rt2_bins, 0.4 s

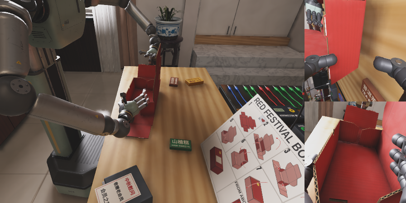R 435 -100 84, 1 100 -3, 95 0 31, 104, tips 0 -63 145, 23 60 147, 0 59 147, -23 62 146. L 459 246 90, -1 -88 -47, -1 47 -88, 49, tips 0 34 129, 23 -101 131, 0 -32 132, -23 -100 131. Base. Camera 619 -817 586, -10 81 -58, 99 15 3

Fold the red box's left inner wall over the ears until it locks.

0 128 128 128 128 128 128 48 128 128 128 128 128 128 128 128 128 128 128 128 128 105 106 96 128 130 153 128 129 129 128 127 127 128 127 129 128 128 128 128 128 128
